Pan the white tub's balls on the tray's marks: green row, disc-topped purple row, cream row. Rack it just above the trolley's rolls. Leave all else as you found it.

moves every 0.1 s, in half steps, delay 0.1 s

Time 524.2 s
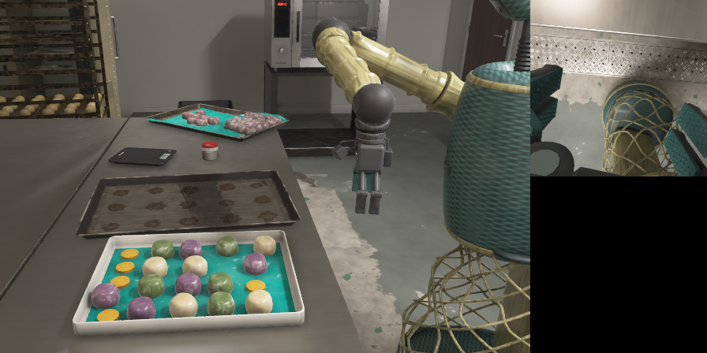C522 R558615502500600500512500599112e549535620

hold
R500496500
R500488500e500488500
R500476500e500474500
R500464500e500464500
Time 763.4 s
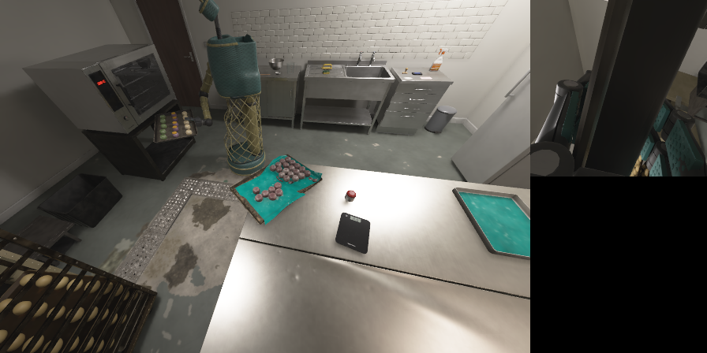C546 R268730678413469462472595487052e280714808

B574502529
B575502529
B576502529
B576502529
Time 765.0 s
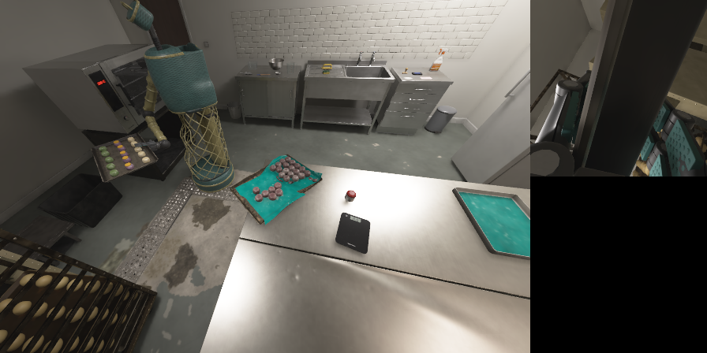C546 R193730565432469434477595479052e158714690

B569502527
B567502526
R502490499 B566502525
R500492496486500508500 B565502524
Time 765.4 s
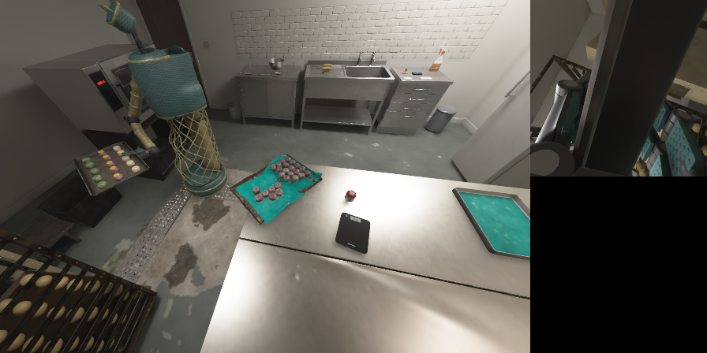C546 R181730536438469428479595477052e137714658

B563502523
B561502522
R499488506487502513500 B558502521
B555501520
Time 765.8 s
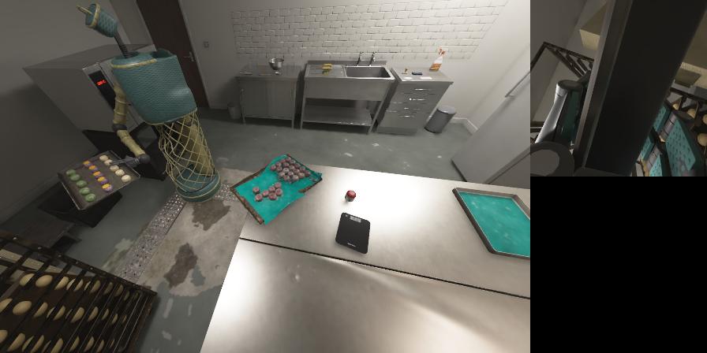C546 R174731510443470423482595476052e123714635

B553501518
R497490502 B551501518
B549501517
B546501516
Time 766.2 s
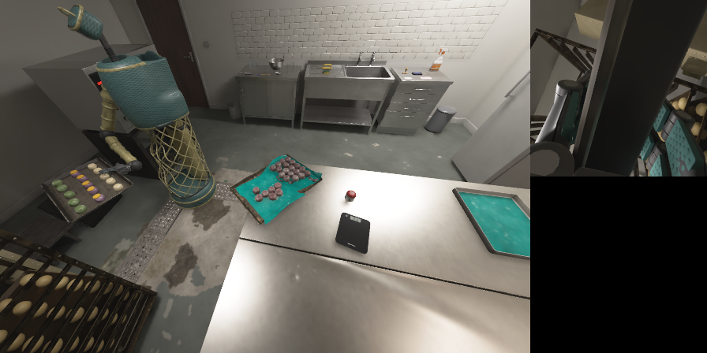C546 R168731484448470420483595475052e107714602

B542501515
B539501513
B537500511
R500490500484500508500 B534500510
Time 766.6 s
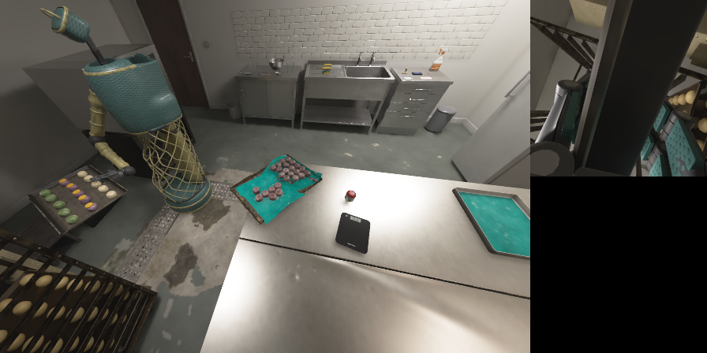C546 R165730466452470417485595474052e099714581

B531500511
B528500510
B524500508
B521500508
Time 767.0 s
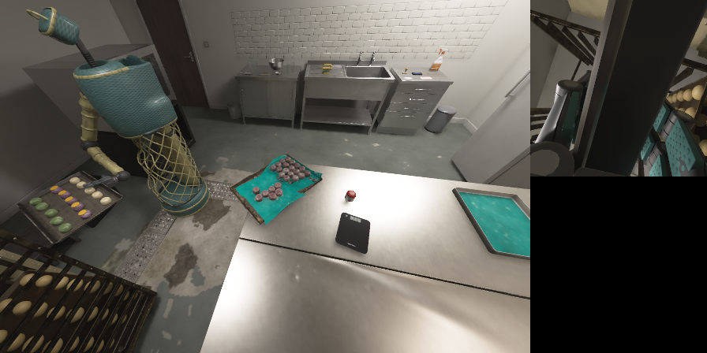C546 R163730452455470416486595473052e093714567

B518500507
R499488503 B514500506
B511500505
B508500505
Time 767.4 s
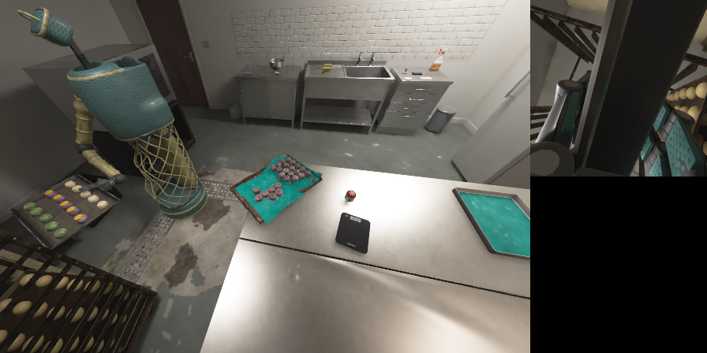C546 R162731445456470415486595473052e091714559

hold
hold
hold
hold
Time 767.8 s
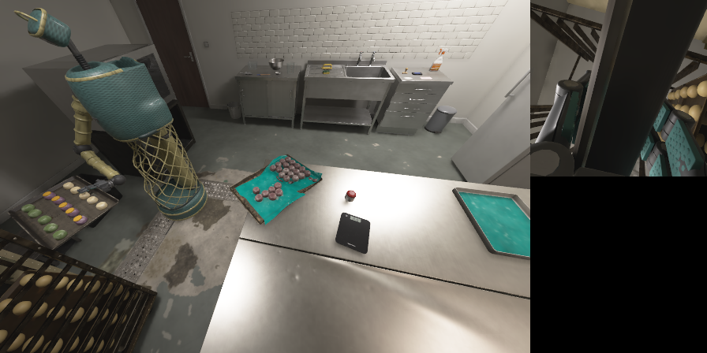C546 R162730444457469415486595473052e091714558

hold
hold
R501492502 B500500503
B500500514
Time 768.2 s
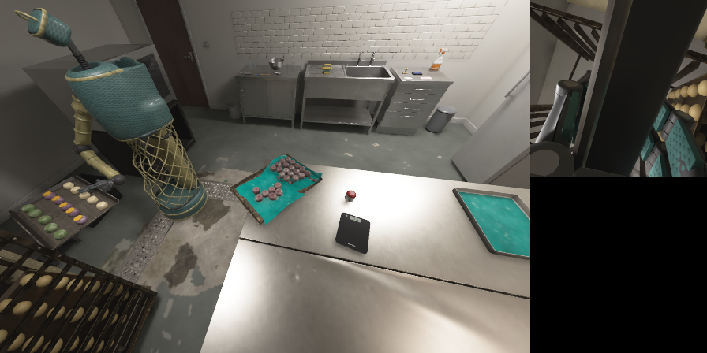C546 R162730444457469415486595473052e090714557

B500500530
R502488499 B499500546
B499500558
R502490499 B499500566
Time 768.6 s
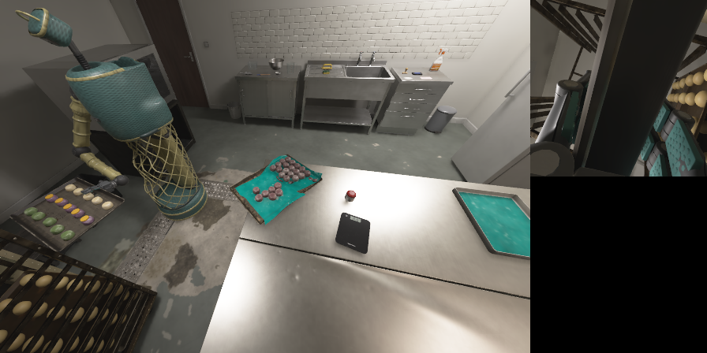C546 R177731439466469411490595471052e095714542

R503490501484500508500 B500500569
B500500567
R498488501484500505500 B499500560
B499500549
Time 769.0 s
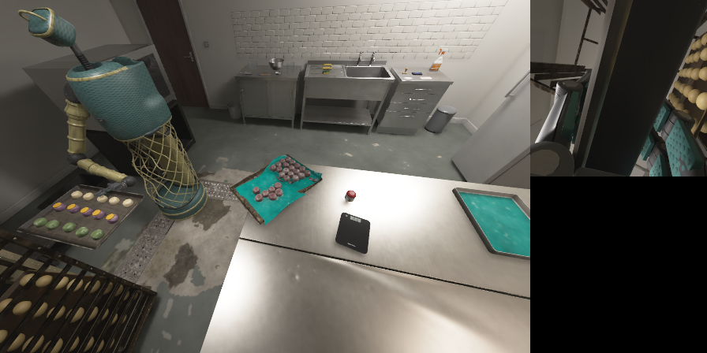C546 R203731434483469406494595470052e103714523

R493488504483502503500 B500500536
R492490502 B500500519
hold
R491490501485504502500
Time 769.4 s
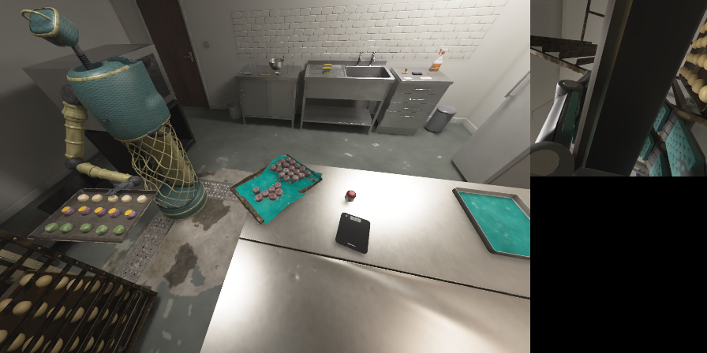C546 R220731434495469405497595469052e109714511

hold
R498488501481500500500
R500488500480498498500
R499490498
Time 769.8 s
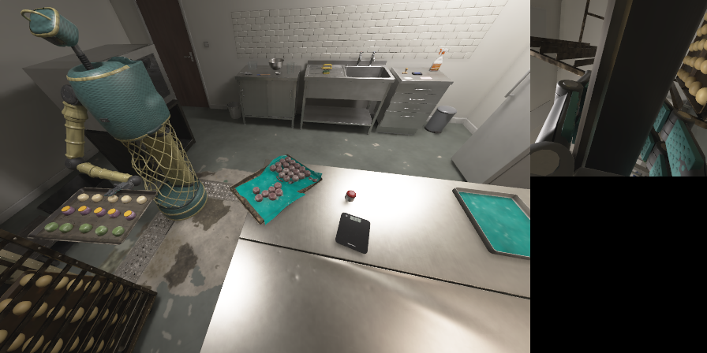C546 R219730434494469405497595469052e109714511

hold
R498490501483502499500
hold
R497492502482500502500
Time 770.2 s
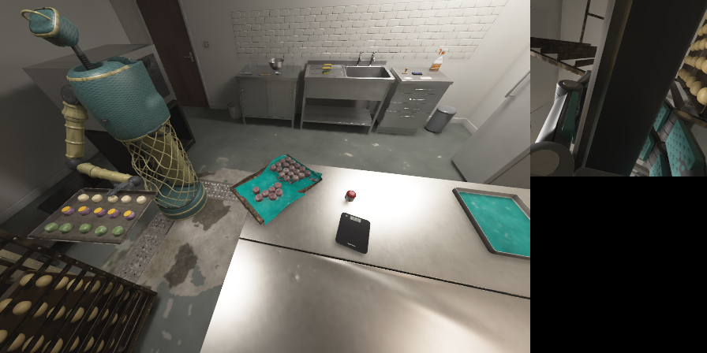C546 R219731434493469405497595470052e109714511

R498496501
R498504501e499512498
R498514501e499526498
R497526502e497536495
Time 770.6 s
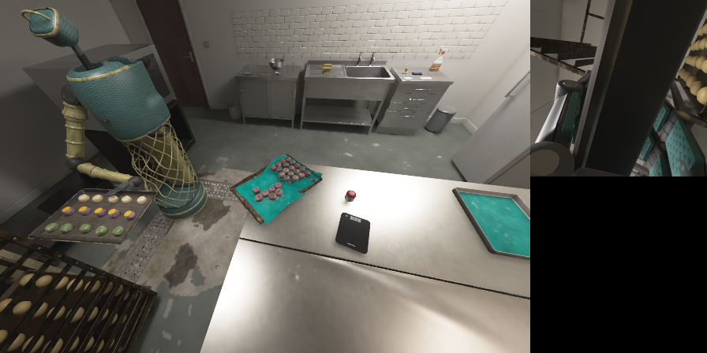C546 R219733434494469405497595469052e109717512

R496534500e501540494
R498542501e506542494
R500538500e503538493
R500530500484500500500e499536491
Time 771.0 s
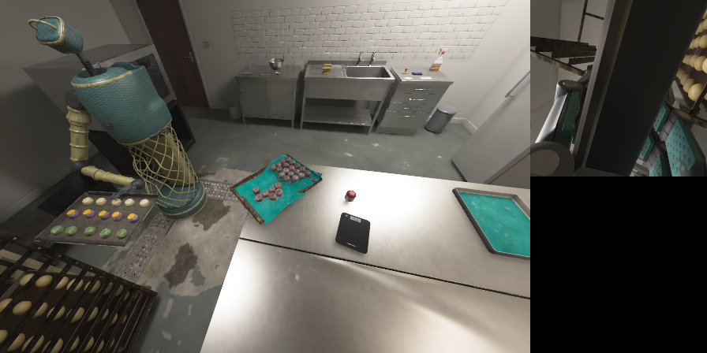C546 R219744434493469405497595469052e110727512

R497528499e498536492
R496530500e500538493
R498532501e503538493
R499528503e500536493
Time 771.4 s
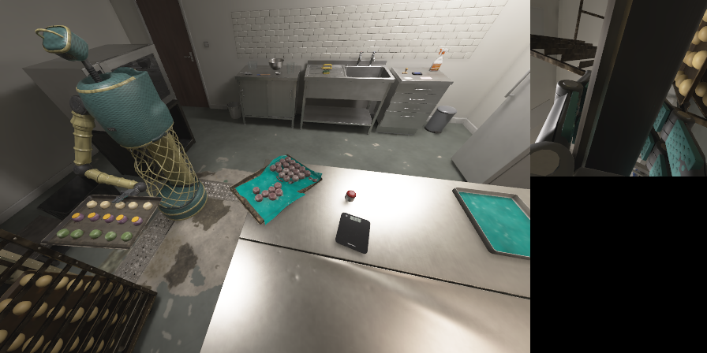C546 R219753434493469405497595469052e110736512

R498526501e498534492
R497528499e499536491
R497530499e502538492
R500530500e503540493
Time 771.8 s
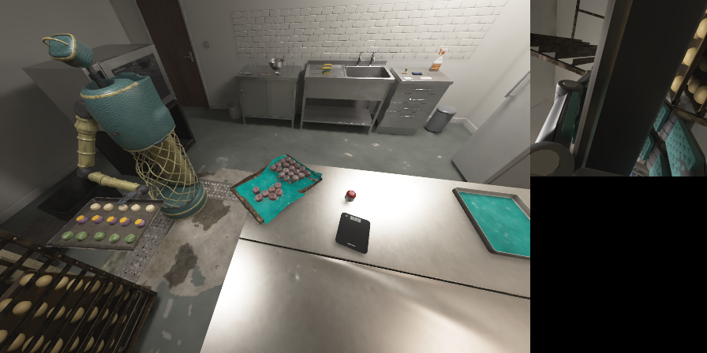C546 R219761434493469405497595469052e110744512

R500528500e500538493
R498526501e498536492
R496520500e496534490
R498508501e499524491
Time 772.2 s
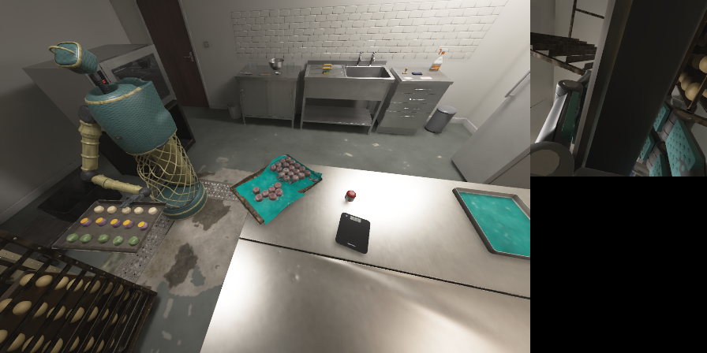C546 R219770434494470405497595470052e109753512

R500494500e503510493
Re503498493
Re503496493
Re503496493
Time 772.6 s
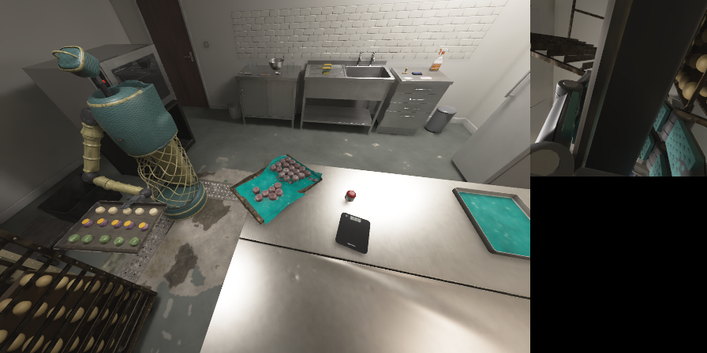C546 R219771434494469405498595469052e109754512

Re503498493
Re502496492
Re502496492
R496490500e500496493
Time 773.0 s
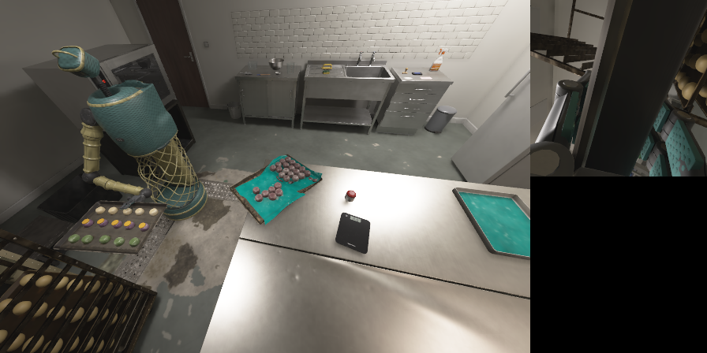C546 R219771434493469405497595470052e109754512

R490490499e496494493
R485488498e490492495
R476486499e481488495
R463484497482500502500e469482495
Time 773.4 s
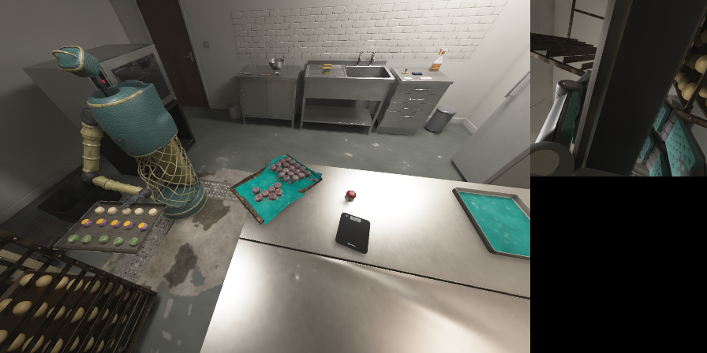C546 R217771434494470405498595470052e106753512

R453482496e460476499
R445480494482500502500e454474502
R439480495481502500500e451472504
R436480495481502500500e449472505
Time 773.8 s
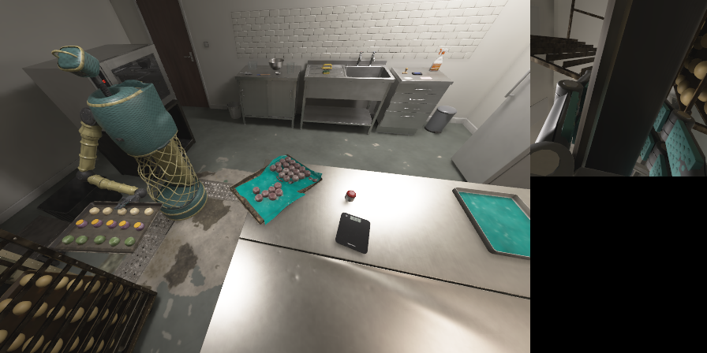C546 R207769433496470405498595470052e095747514

R436480492482502502500e450470507
R438480491482500502500e448466506
R439478493482500502500e449466508
R438480494e454470509
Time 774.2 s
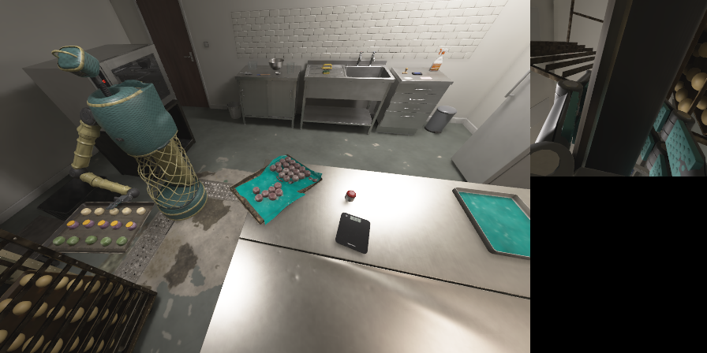C546 R193767431499470405500595470052e083740516

R438482494482502502500e457468510
R439482493e455468514
R444480492481500500500e457468510
R446480493
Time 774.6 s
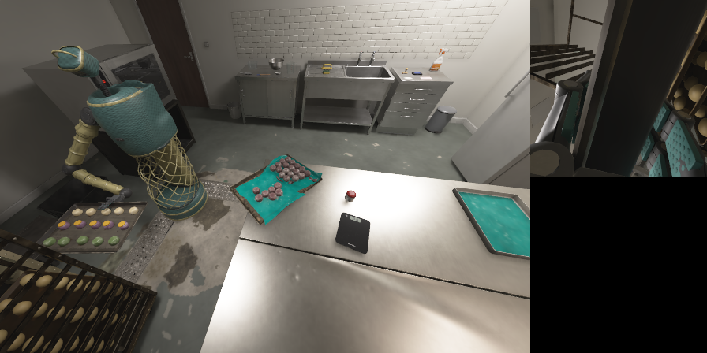C546 R180765430501470405500595470052e073732519

R456482494
R467486497484502500500
R480488498
R487488498
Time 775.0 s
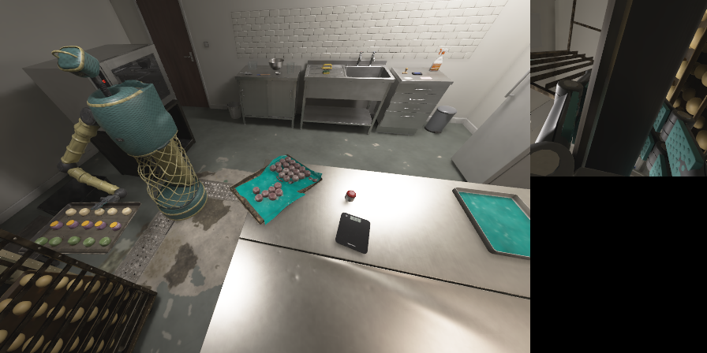C546 R172763429499470405499595470052e070729521

hold
hold
R503490501482498497500
R500490500
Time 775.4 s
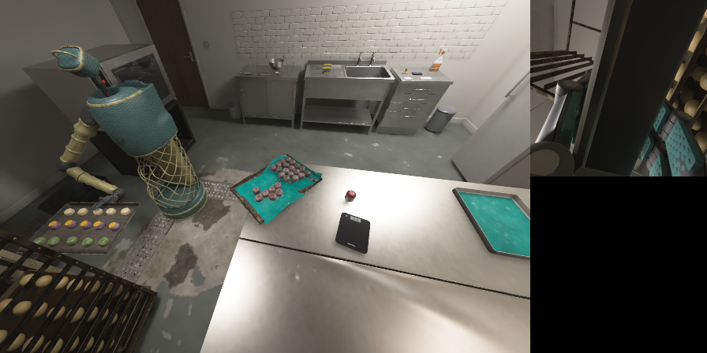C546 R170763429499470405499595470052e069728521

hold
hold
hold
hold
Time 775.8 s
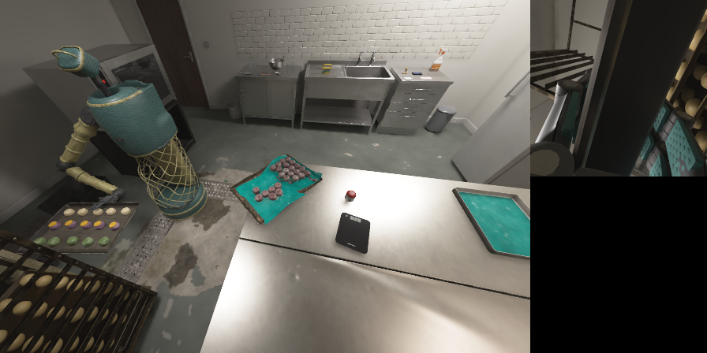C546 R170763429498469405499595469052e069728521

R500490500484496500500
hold
R498488497
R500488493
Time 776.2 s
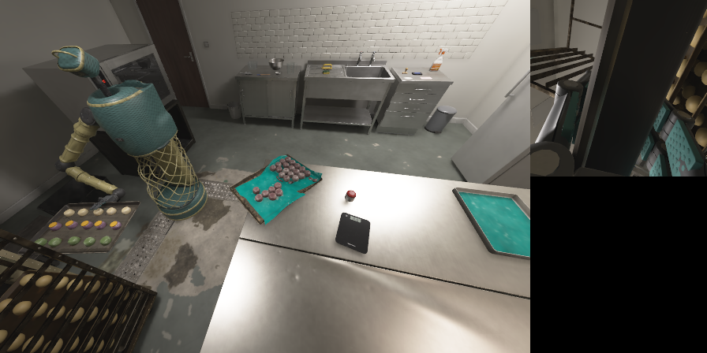C546 R170763429500470405499595470052e069728521

R499490487483496499500
R495490477
R493490469
R492488467
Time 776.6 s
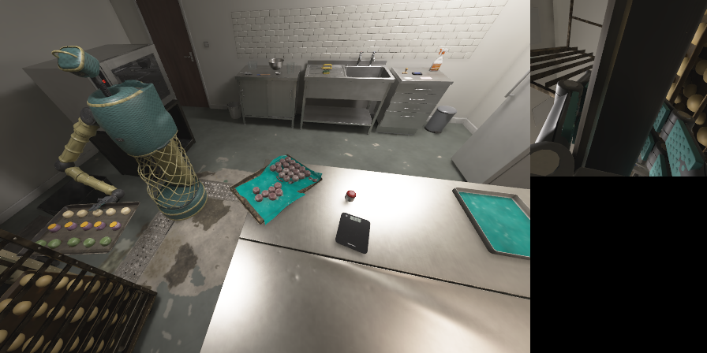C546 R170763426502470405500595470052e068727519

R490490469
R486488469482498502500
R480488468483502503500
R480488468
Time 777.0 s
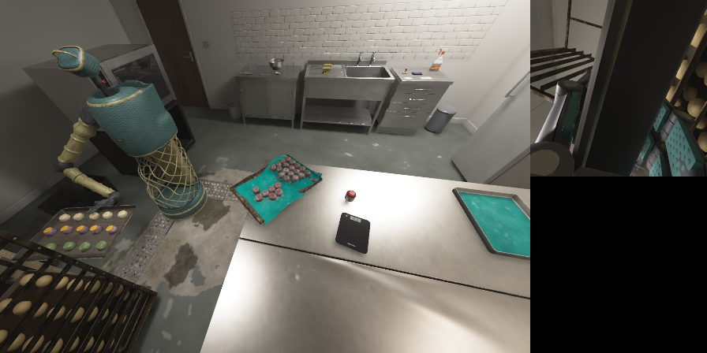C546 R167763419503470405500595470052e068724517

R484490470
R486490469
R483488468e497494495
R483488468e503500493
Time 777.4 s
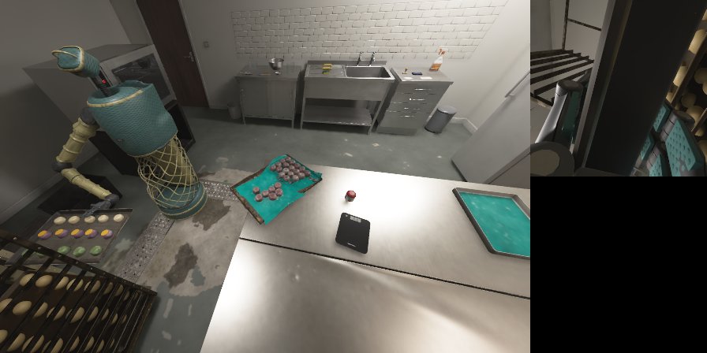C546 R164763412503470405501596470052e067723515

R489490467e510506489
R499490468482506497500
R503490470482504497500
R504490479
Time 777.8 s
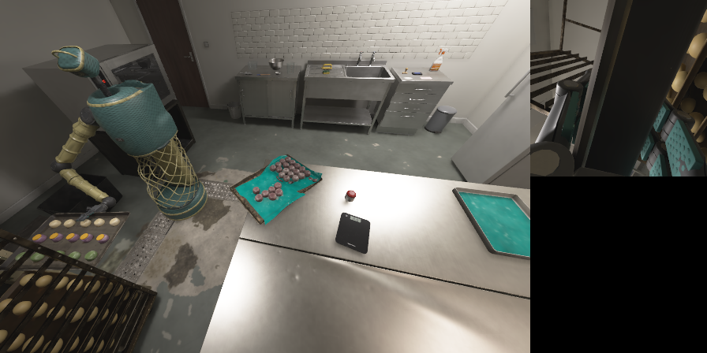C546 R162763405500470405500595470052e070724513

R502490487
hold
hold
R500488500482502502500
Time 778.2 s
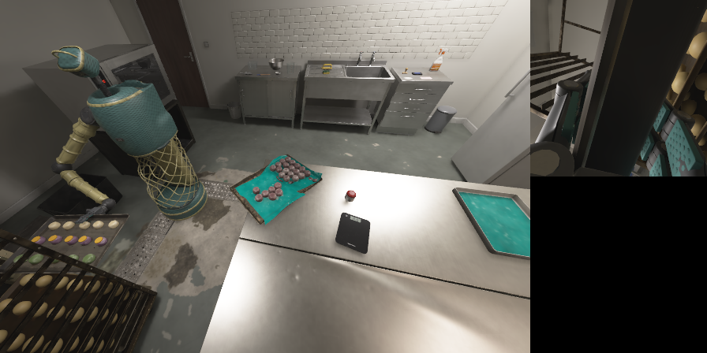C546 R163764403500470405500595470052e071724512

hold
R499488498
R500488493483502499500
R502488485483504499500
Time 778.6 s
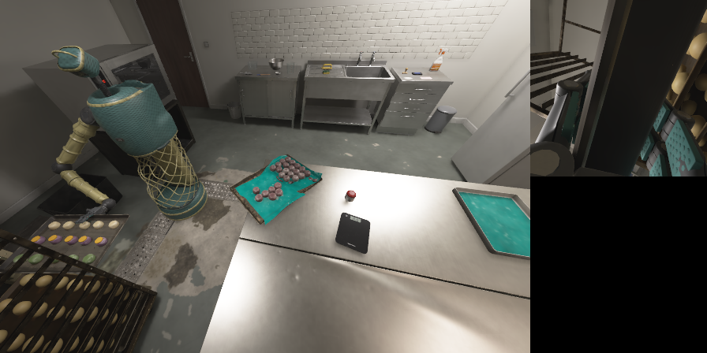C546 R163764402500470405499595470052e071724511

R506490475486506499500
R506490468486506499500
R505492466484506500500
R507492465483506499500
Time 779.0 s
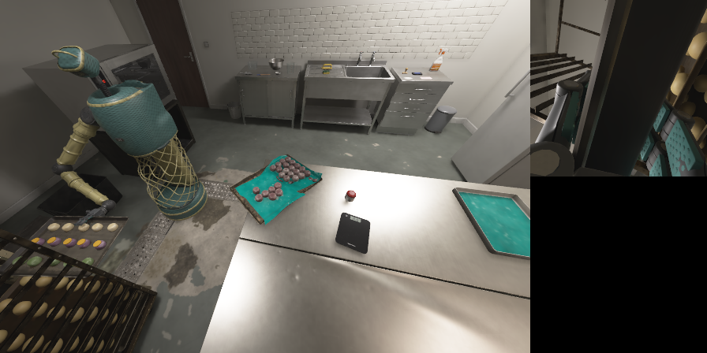C546 R165764397497472404498596472052e075726508

R505492462
R504492457486504499500
R506492452487504501500
R506494449
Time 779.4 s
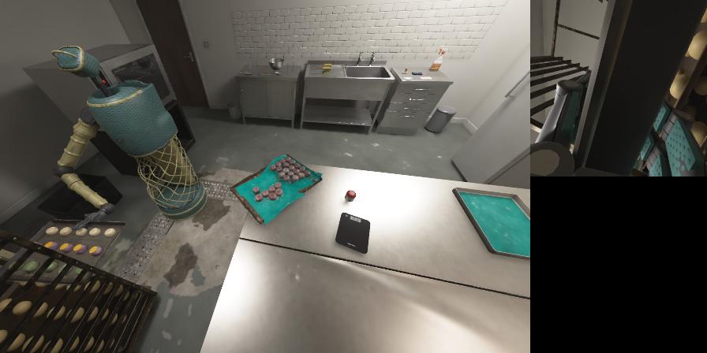C546 R166765388494473404498596473052e080727503

R506492449484502500500
R504492449484502500500
R500490443
R496488439e525498475
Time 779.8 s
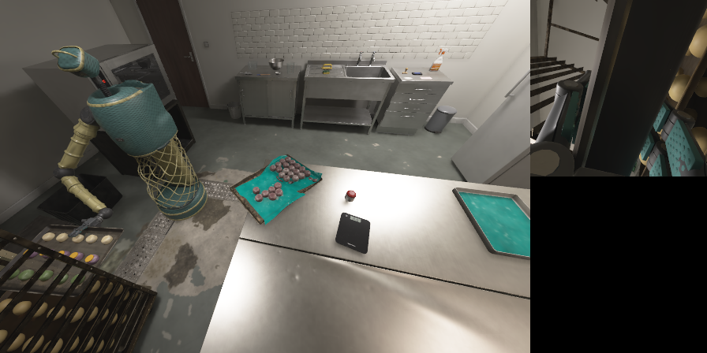C546 R167766377492474404498597474052e086727496

R494488436e525496475
R494488436e531498474
R493488434e536498471
R493486434e536496471
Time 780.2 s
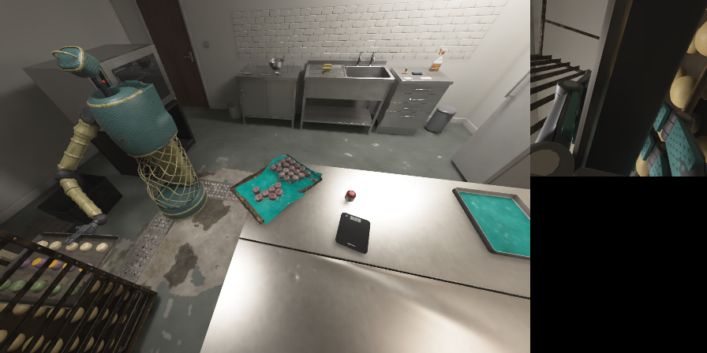C546 R166766362493474404498597475052e091727490

R494488436484502500500e536492471
R494486436e539492471
R491486435e543494471
R494486436481504500504e546494472
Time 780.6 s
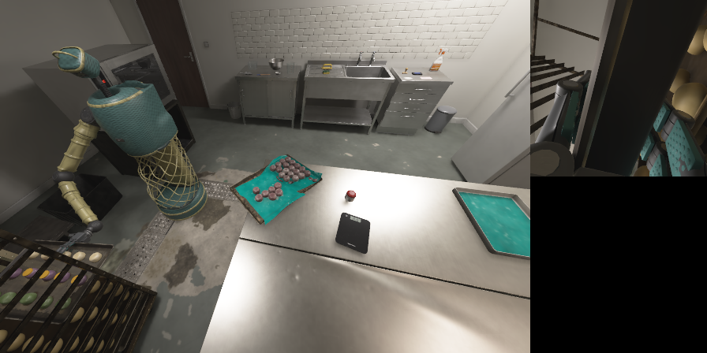C546 R165766348493475403498597475052e098725483

R495486438e546492472
R493488439484502500505e547492473
R491488440485502502500e550490474
R491488440487504501505e552488473
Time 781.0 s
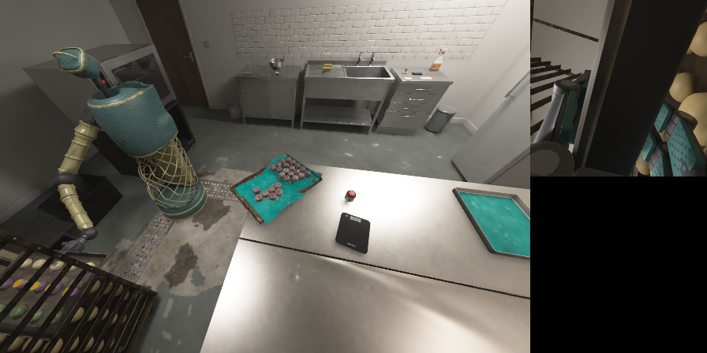C546 R164766336493475403499597475055e104725477

R492490441e554488474
R493492443489504502506e554488477
R495492449491502501500e550486481
R495498461510502501500e538486486
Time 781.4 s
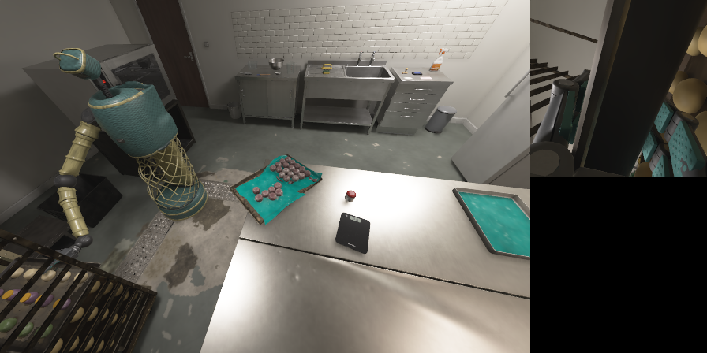C546 R163766321493474404498597474057e116723469

R496498467e539488490
R497496472506500501500
R498502473
R496498474501500502500
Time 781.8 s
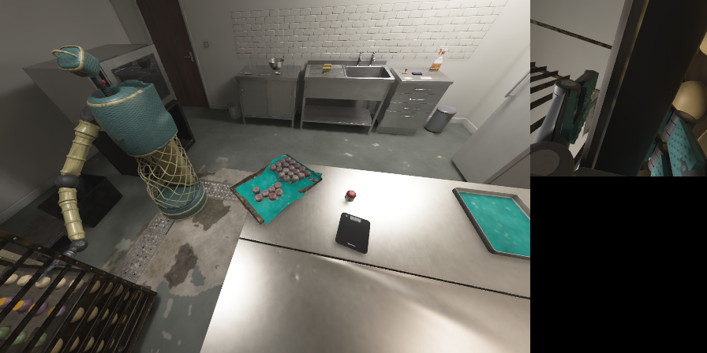C546 R162767314492480402499598480055e123720466

R496494482
R498496489503502501510
R499498498507502500505
R496502505510502501511
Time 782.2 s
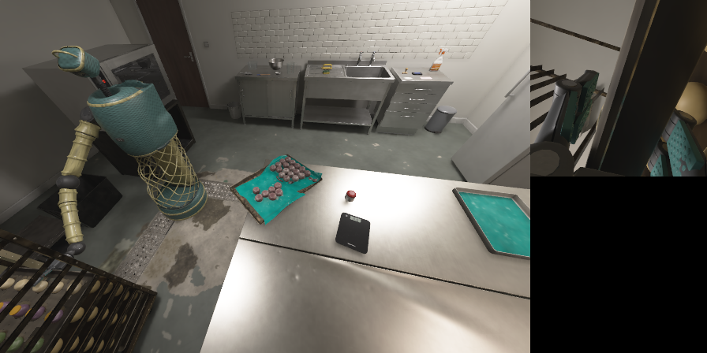C546 R162767310492481402498598481057e126719464

R496508509513500499500
R499512510513500499500
hold
hold
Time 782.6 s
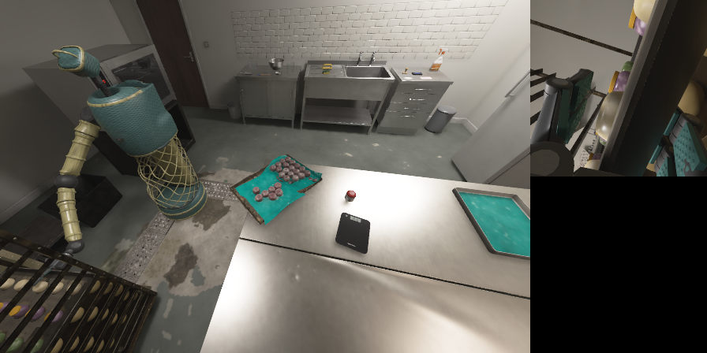C546 R162768311492489401498599490064e122719466

hold
hold
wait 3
R498498504
R496496505
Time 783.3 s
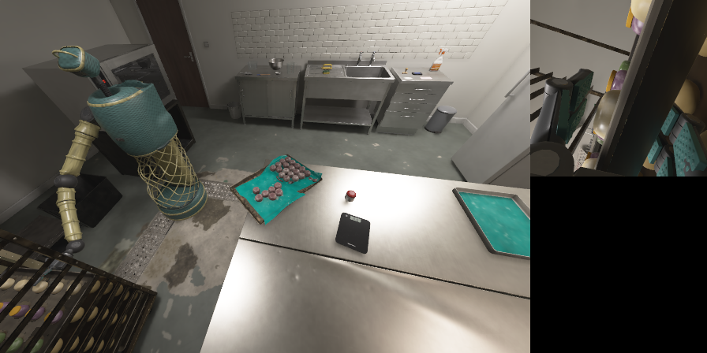C546 R162768311492490401498599490064e121719466

hold
R498498501
hold
hold
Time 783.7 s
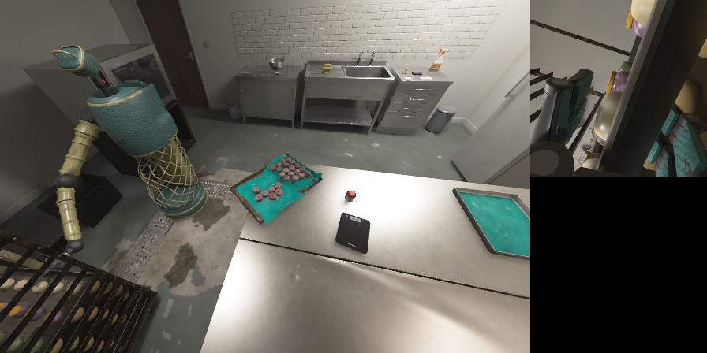C546 R161768311492490401498599490064e121719466

R498498508
R498498520
R501498539
R503498559
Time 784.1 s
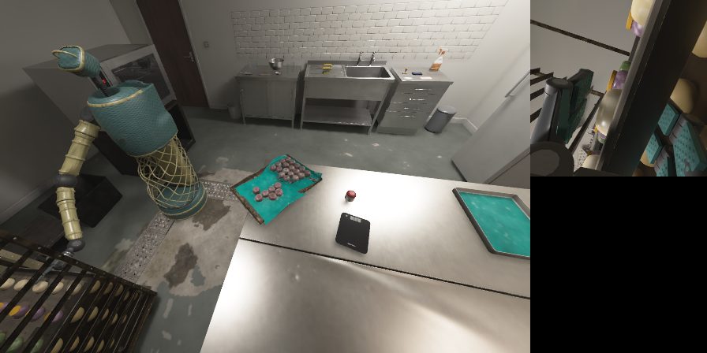C546 R162768315491490401498599490064e117720468

R504498575
R505498584
R506500590e439516549
R505498588500500500505e443514549
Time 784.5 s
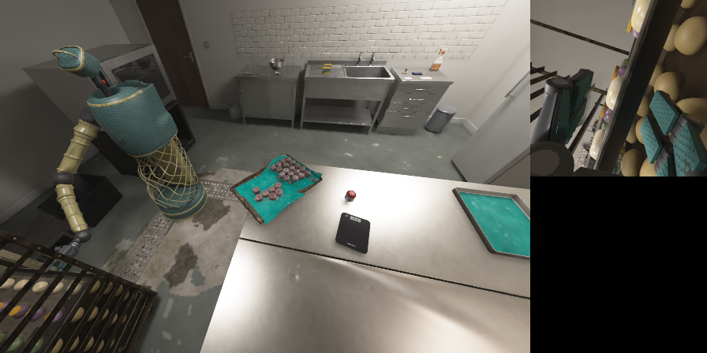C546 R163768333491490401498600490064e103722478

R506500590e447512547
R506498590497498499512e450508545
R507502587e456508543
R506500578498500501503e465506538
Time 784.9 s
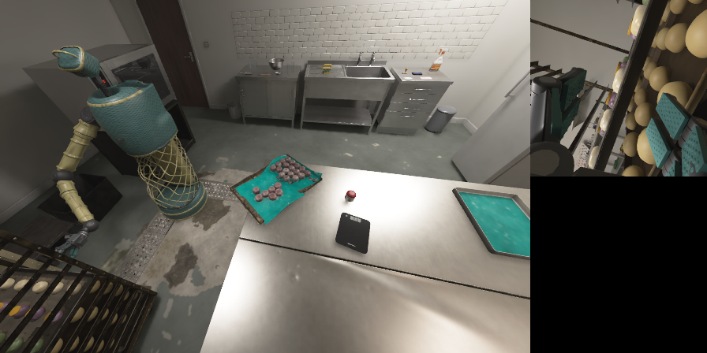C546 R164768352492490401499600490077e092724488

R506500560e476506529
R502500538
R503500520
hold
